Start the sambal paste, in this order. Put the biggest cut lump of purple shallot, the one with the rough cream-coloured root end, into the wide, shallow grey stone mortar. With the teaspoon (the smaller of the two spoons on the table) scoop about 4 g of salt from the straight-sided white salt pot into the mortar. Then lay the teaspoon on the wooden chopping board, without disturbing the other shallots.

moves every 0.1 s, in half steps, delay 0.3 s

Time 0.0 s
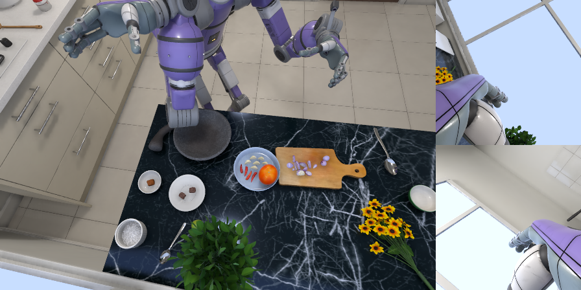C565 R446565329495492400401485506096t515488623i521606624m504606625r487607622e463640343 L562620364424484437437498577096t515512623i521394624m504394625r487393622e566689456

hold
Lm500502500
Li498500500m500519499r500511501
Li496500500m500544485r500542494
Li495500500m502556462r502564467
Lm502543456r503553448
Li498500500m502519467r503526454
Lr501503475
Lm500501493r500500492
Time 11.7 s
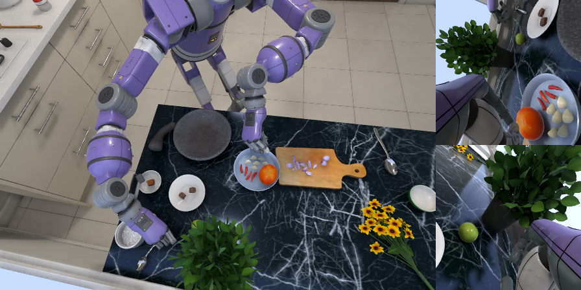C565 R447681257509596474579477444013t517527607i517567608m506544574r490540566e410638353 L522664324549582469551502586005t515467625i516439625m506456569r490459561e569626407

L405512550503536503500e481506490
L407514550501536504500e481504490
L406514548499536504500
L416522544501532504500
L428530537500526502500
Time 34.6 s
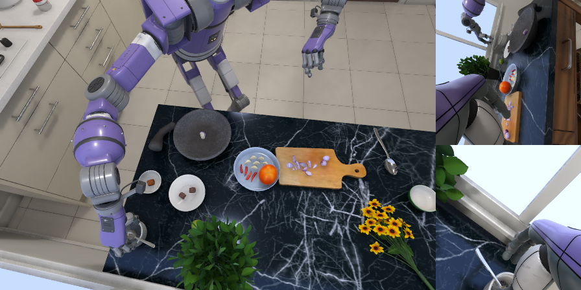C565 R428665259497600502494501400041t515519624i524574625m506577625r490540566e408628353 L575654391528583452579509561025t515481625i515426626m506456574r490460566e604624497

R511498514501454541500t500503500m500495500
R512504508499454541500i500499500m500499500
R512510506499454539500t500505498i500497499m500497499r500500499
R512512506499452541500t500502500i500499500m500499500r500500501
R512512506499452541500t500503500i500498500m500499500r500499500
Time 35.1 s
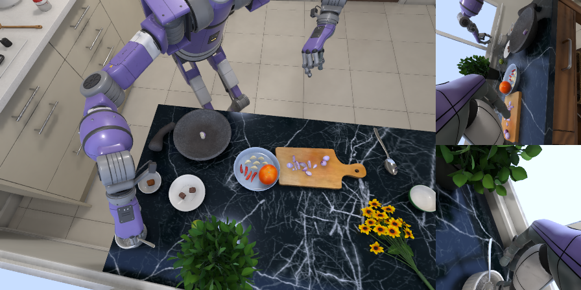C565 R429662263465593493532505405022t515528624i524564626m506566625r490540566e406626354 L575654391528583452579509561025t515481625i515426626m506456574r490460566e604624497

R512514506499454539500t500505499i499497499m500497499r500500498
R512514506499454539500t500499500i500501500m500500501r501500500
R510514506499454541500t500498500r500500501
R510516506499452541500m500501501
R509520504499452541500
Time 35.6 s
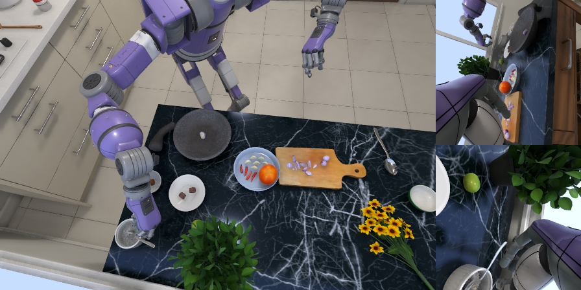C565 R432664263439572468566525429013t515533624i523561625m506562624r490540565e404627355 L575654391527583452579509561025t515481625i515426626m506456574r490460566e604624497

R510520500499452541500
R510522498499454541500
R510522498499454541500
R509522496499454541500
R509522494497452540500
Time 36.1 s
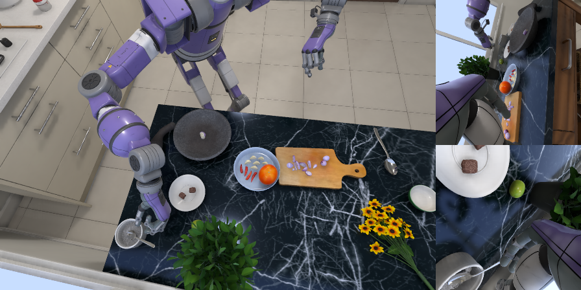C565 R434667263435549442576550458018t515530624i524564625m506563625r490540566e402628357 L575654391527583452579509561025t515481625i515426626m506456574r490460566e604624497

R509524494497452542500
R507524494499452541500
R507520496500458537500
R505516497499464531500
R503512497500472525500
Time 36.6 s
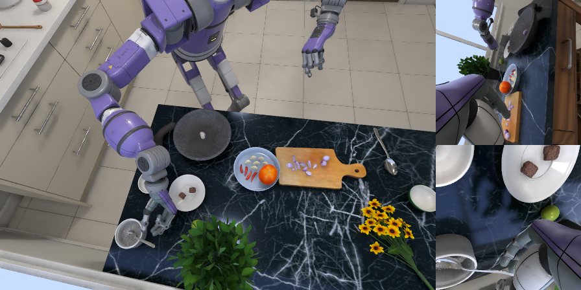C565 R438673261455524414560579490018t515530624i524564625m506563625r490540566e401629358 L575654391528583452579509561025t515481625i515426626m506456574r490460566e604624497

R502508498500482516500
R502504498500490508500
hold
hold
hold
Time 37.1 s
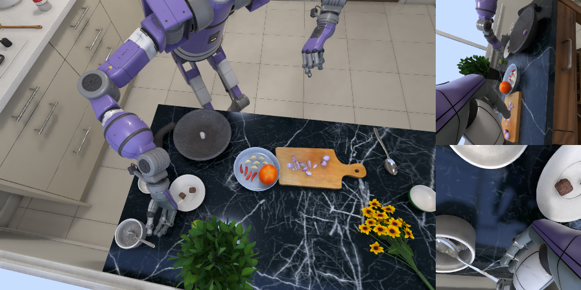C565 R440676259475515405541591504018t515530624i524564625m506563625r490540566e400629359 L575654391528583452579509561025t515481625i515426626m506456574r490460566e604624497

hold
hold
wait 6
R500502498
R499502494
R495502489
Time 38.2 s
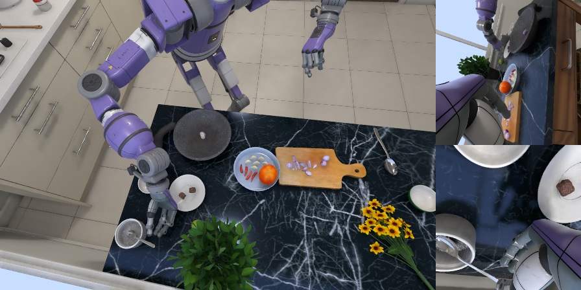C565 R439676259475515404541591504018t515530624i524564625m506563625r490540566e400629359 L575654391528583452579509561025t515481625i515426626m506456574r490460566e604624497

R494502485e508498492
R496504481e510498491
R495502477
R495504479
R496502482
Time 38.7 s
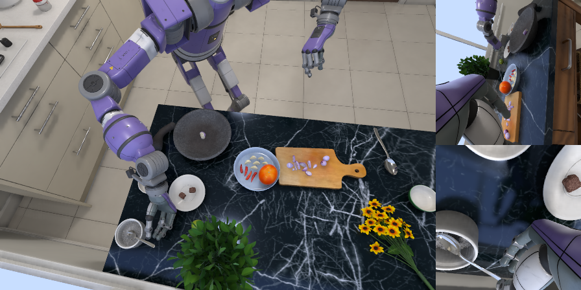C565 R438677257475515404541591504018t515530624i524564625m506563625r490540566e401630358 L575654391528583452579509561025t515481625i515426626m506456574r490460566e604624497

R497502486
R498500492
R497500497
hold
R500500500
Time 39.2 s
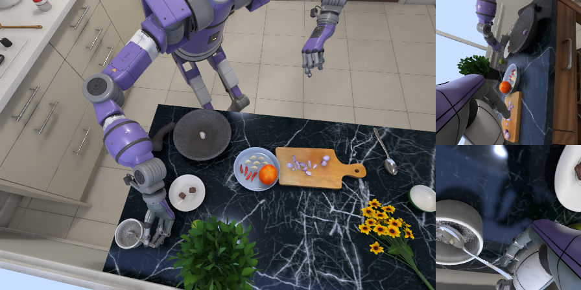C565 R437677252475515404541591504018t515530624i524564625m506563625r490540566e404630356 L575654391528583452579509561025t515481625i515426626m506456574r490460566e604624497

hold
Rm500499500
Rt500504500i500495500m500495500
hold
Ri500495500m500495500
Rt500503501i500495500m500494500
Rt500503501i500495500m500495500
Rt500504500i500495500m500494500
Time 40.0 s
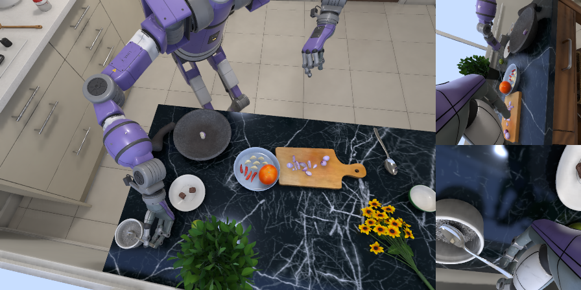C565 R437677252475515404541591504012t515533624i524560625m506560626r490540566e404630356 L575654391528583452579509561025t515481625i515426626m506456574r490460566e604624497

Rt500506500i500494500m500495500
Rt499506500
Rt500501499i500499499m500498499
Rt500505498i499498499m499497498r500500499
Rt501510496i498496498m499495497r500500497
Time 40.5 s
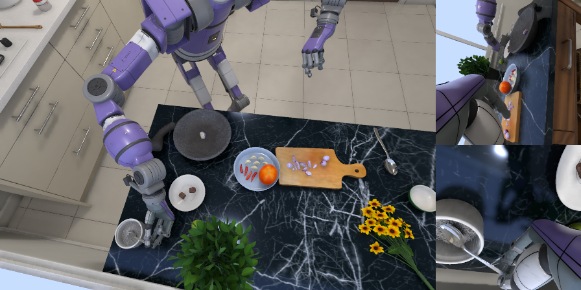C565 R437677252475515404541591504001t516537625i524554626m507552626r490540566e404630356 L575654391528583452579509561025t515481625i515426626m506456574r490460566e604624497

Rt501512496i498495498m499494497
Rr500500497
Rt501512496i499494498r500500497
R500498500498502498500m500494497
R500494500497504497500r500500497
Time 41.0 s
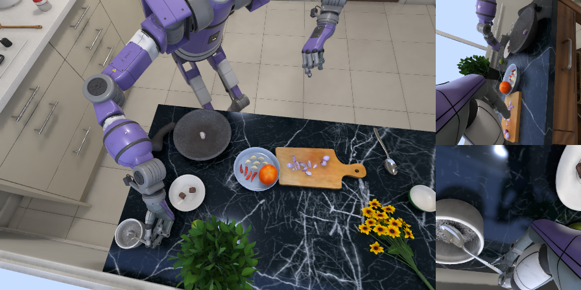C565 R437677252475515404541591504000t515539624i523552625m506551625r490540564e404630356 L575654391528583452579509561025t515481625i515426626m506456574r490460566e604624497

R500486500496506493500i499495498r500501497
R500478500493506489500
R498474500491508486500r500501497
R496472499488510482500
R494472499486512476500
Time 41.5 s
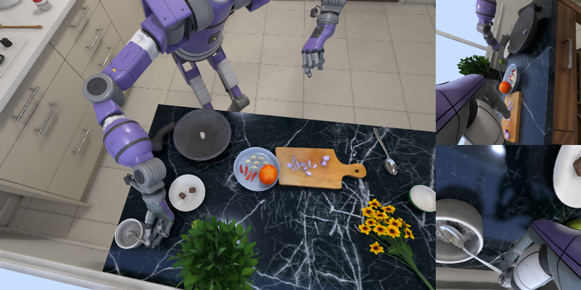C565 R437676252473514405544590501000t516539624i524552626m507551625r490540560e403630356 L575654391528583452579509561025t515481625i515426626m506456574r490460566e604624497

R494474499487510472500r500501499
R494474499487508470500
R489474498485508471500
R491478498486508473500
R492482500488508476500
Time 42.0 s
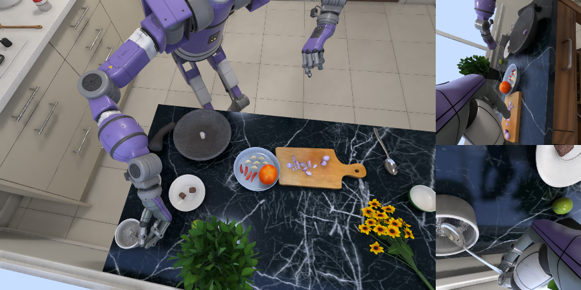C565 R436669252467510406559580488000t516539624i524552625m507551625r490541557e400629359 L575654391527583452579509561025t515481625i515426626m506456574r490460566e604624497

R496486499492504481500
R496490499493502489500
R496494501497502495500
hold
R500500500
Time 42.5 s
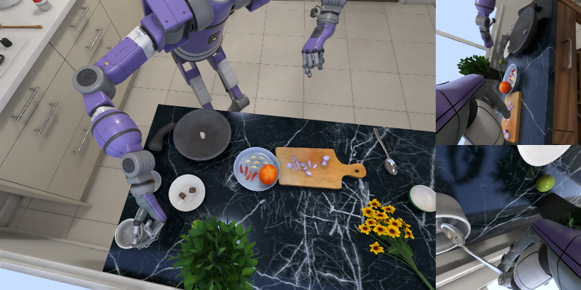C565 R434663251463508408575562475000t516539624i524552625m507551625r490542556e396627362 L575654391527583452579509561025t515481625i515426626m506456574r490460566e604624497

hold
hold
R502504500
R503508497500500502500
R503516497501498504500
R502522500501498506500
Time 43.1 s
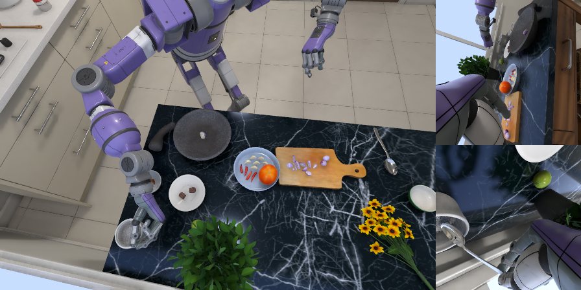C565 R433662251462508408576559473000t516539624i524552625m507551625r490542556e396627362 L575654391528583452579509561025t515481625i515426626m506456574r490460566e604624497

R493522506504496509500
R484520512507492513500
R479516515508488517500
R477516517509486521500
R485516516511488522500
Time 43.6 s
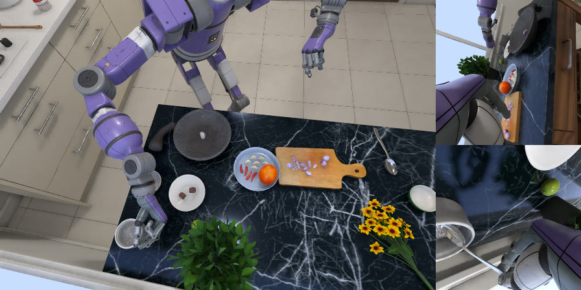C565 R433667252464508407573564477000t516539624i524552625m507551625r490542556e397628362 L575654391527583452579509561025t515481625i515426626m506456574r490460566e604624497

R492516510511490522500
R501516504509492523500
R506516501509496523500
R510516500509496523500
R512516499507496523500
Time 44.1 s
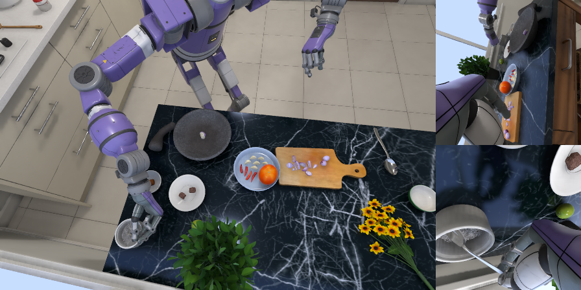C565 R429671255472510404561578490000t516539624i524552625m507551625r490542556e394626364 L575654391528583452579509561025t515481625i515426626m506456574r490460566e604624497

R513518501507496523500
R513518501507496523500
R513518503508494525500
R513516505509490529500
R514514509509486531500
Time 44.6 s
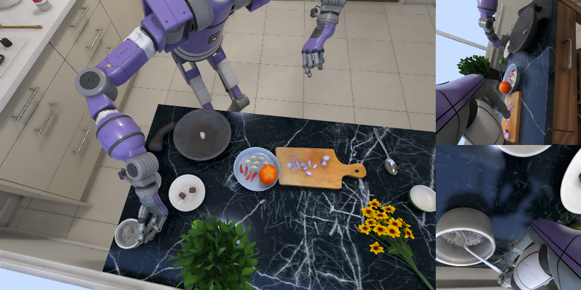C565 R432675255474511404545589498000t516539624i524552625m507551625r490542556e398629361 L575654391528583452579509561025t515481625i515426626m506456574r490460566e604624497

R513512513507486531500
R512510516507484531500
R510506516507482531500
R511496514504482528500
R511488514504482526500
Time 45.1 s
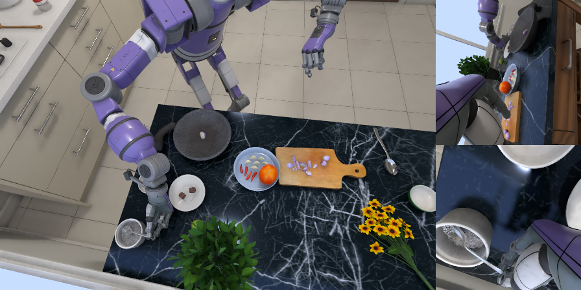C565 R436680258482512402517598509000t516539624i524552626m507550625r490542556e401631358 L575654391528583452579509561025t515481625i515426626m506456574r490460566e604624497

R511486512503486520500
R508488506501490512500
R507494503499494506500
hold
R500500500
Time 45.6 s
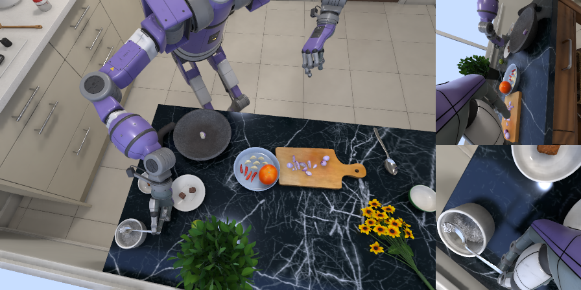C565 R440678261494513401493599514000t516539624i524552626m507550625r490542556e401630358 L575654391528583452579509561025t515481625i515426626m506456574r490460566e604624497

Rt499512496m499495498r500501499
hold
hold
hold
hold
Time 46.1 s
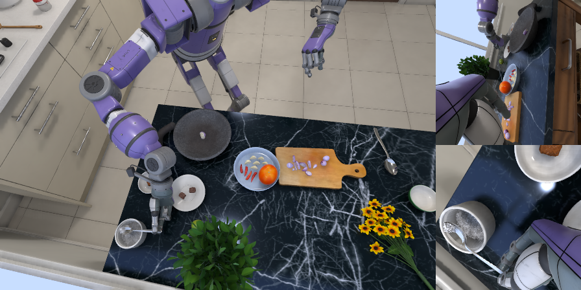C565 R440678261495513401491599513000t516539624i524552626m506550625r490543556e401630358 L575654391528583452579509561025t515481625i515426626m506456574r490460566e604624497

hold
hold
hold
R506496509501498504500
R515492521500498508500
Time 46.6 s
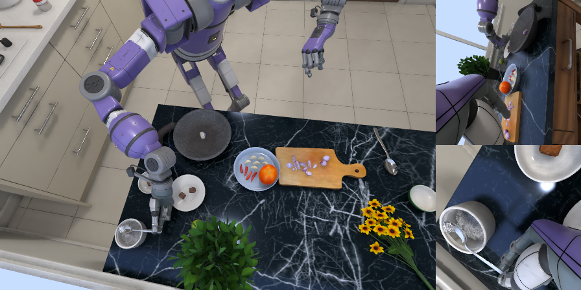C565 R440678261495513401491599513000t516539624i524552626m506550626r490543555e401630358 L575654391528583452579509561025t515481625i515426626m506456574r490460566e604624497

R527484539500496510500
R537480555501494512500
R547476569503492512500
R552474576504490507500e493486504
R560474581504492501500
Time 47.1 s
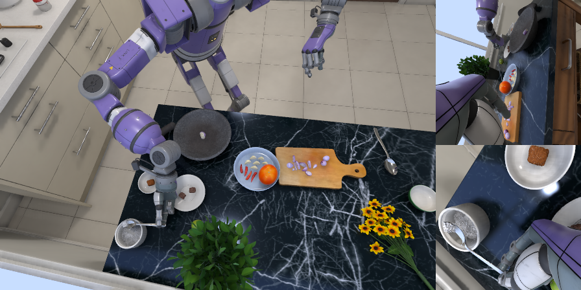C565 R444675267497513401485598514000t516539624i524552626m506550626r490543555e400630359 L575654391528583452579509561025t515481625i515426626m506456574r490460566e604624497

R561474580505494497500
R564478584507496494500
R564480582508498492500
R567480579510500491500
R567482577512502491500
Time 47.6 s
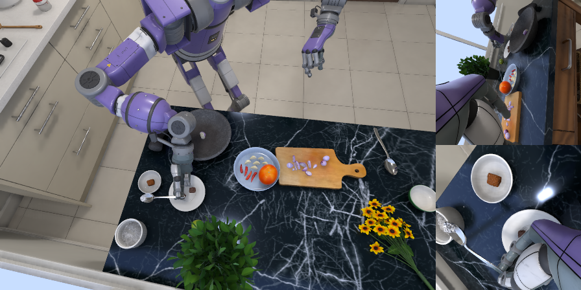C565 R459669288504517402482597516000t516539624i524552626m506551626r490543555e399627359 L575654391527583452579509561025t515481625i515426626m506456574r490460566e604624497

R571484576514504489500
R573484576515508484500e559504464
R574482573518512481500e569500462
R571484568520514481500
R562486558520516479500
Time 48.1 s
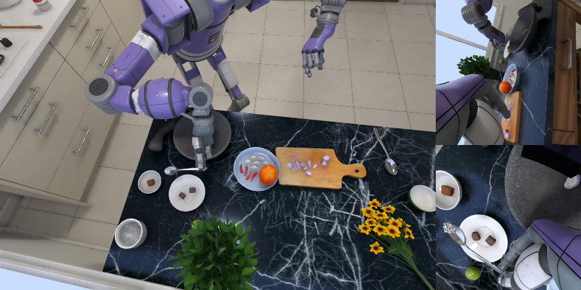C565 R477665309504527404491596526000t516539624i524552626m506550626r490543555e407629353 L575654391528583452579509561025t515481625i515426626m506456574r490460566e604624497

R554488549521516477500
R546490539521516475500
R538492532521516475500
R528494522522514472500
R515494513522512470500
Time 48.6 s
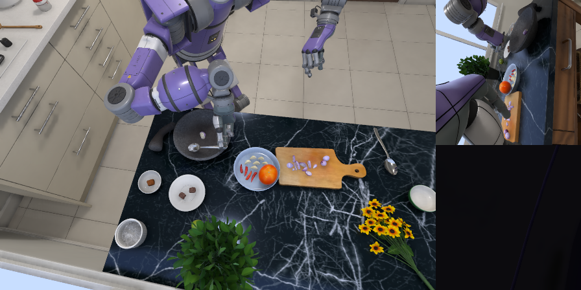C565 R492662324499541409511591541000t516539624i524552626m506550626r490543555e423630345 L575654391528583452579509561025t515481625i515426626m506456574r490460566e604624497

R503494505520510471500
R493494497520508471500
R486496493520506469500
R483496489519504467500
R481496490519504467500t498511496
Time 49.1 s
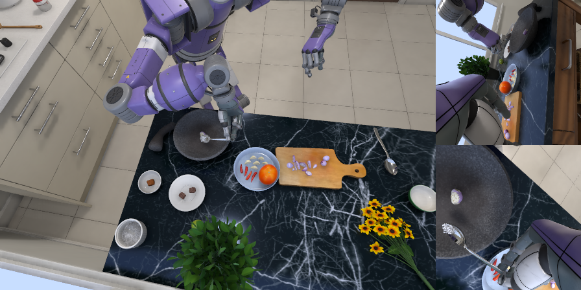C565 R498660330502560420540573555000t516539624i524552626m506551626r490543555e422631346 L575654391527583452579509561025t515481625i515426626m506456574r490460566e604624497

R481496490519504467500
R481496490518504469500
R481496490518504469500
R483496489518504471500
R486496491515504474500
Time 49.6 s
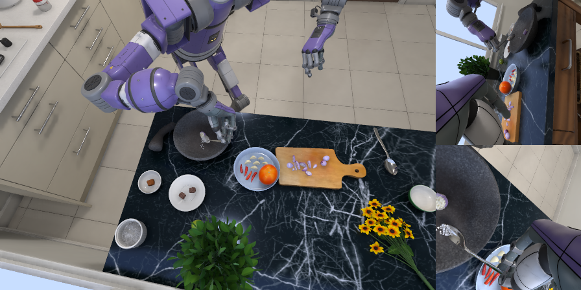C565 R495660328516569430560550563000t515539624i524552626m506551626r490543555e405628355 L575654391527583452579509561025t515481625i515426626m506456574r490460566e604624497

R490498494510504481500
R493500495506502490500
R498500498503500495500
hold
R500500500
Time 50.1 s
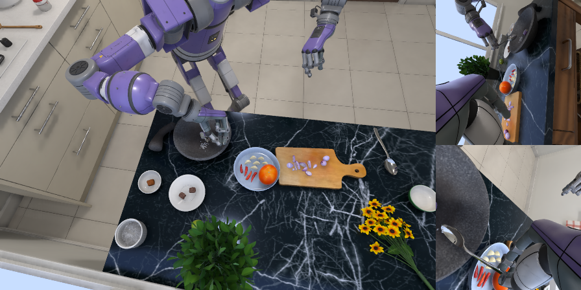C565 R491659326531573439572524565000t515539624i524552625m506551626r490543555e394623364 L575654391527583452579509561025t515481625i515426626m506456574r490460566e604624497

hold
hold
hold
hold
hold
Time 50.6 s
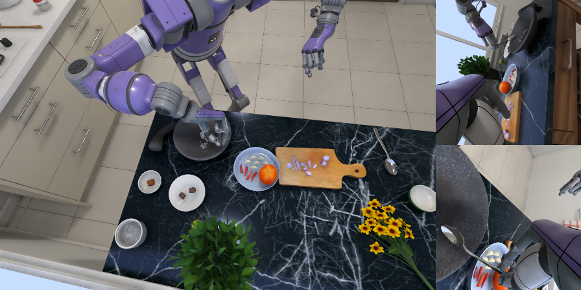C565 R491659326532573440572523566000t515539624i524552625m506551626r490543555e393623365 L575654391528583452579509561025t515481625i515426626m506456574r490460566e604624497

R493494495498502500500
R481486490497504503500
R465474481493506506500
R453466472489510507500
R438460461484512510500
R427460451482514512500
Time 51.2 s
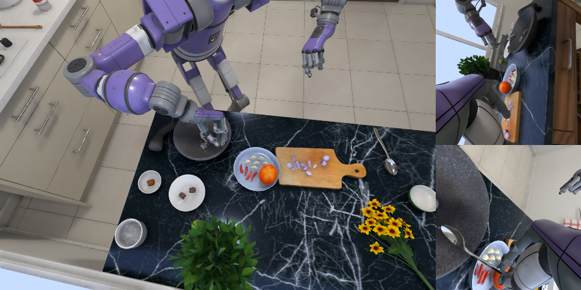C565 R489657325531572438573524564000t515539624i524552625m506551626r490543555e392622366 L575654391527583452579509561025t515481625i515426626m506456574r490460566e604624497

R422468444480518513500
R423478442480518513500e482488527
R426488437478518513500e486494522
R429494432476518514500
R432500425476520514500
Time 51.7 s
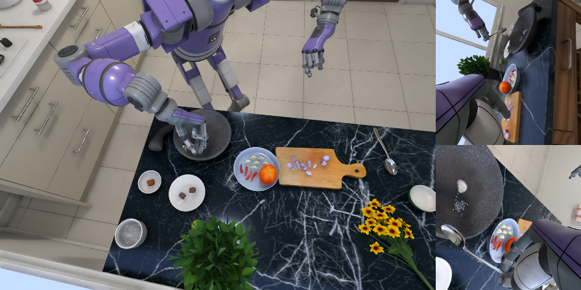C565 R472648313516565426577539551000t515539624i524552625m506551626r490543555e386616373 L575654391527583452579509561025t515481625i515426626m506456574r490460566e604624497

R437502420476520514500
R444510416477520516500
R449514413477518516500
R459520411478518513500
R465524410478518513500
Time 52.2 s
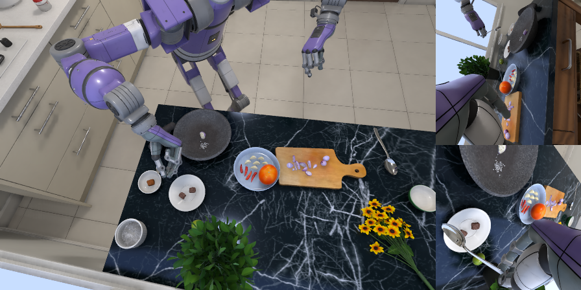C565 R452646294496549413578556528000t515539624i524552625m506551626r490543555e384615377 L575654391527583452579509561025t515481625i515426626m506456574r490460566e604624497

R470530406478518513500
R476530411478516513500
R482530412480516511500
R485530417479516509500
R486534429481514504500e536528467
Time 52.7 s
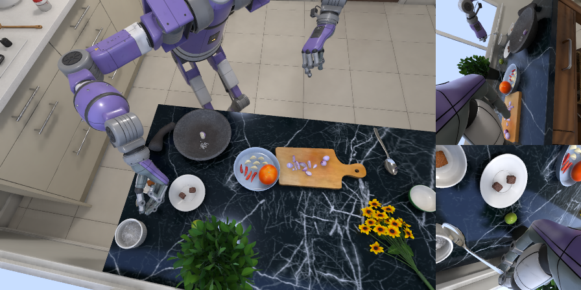C565 R440650270476530408572569503000t515539624i524552625m506551626r490543555e390620369 L575654391528583452579509561025t515481625i515426626m506456574r490460566e604624497

R488536445484510500500
R488532466484506491500
R490532484487504487500
R493524495491502488500
R496518499493500489500
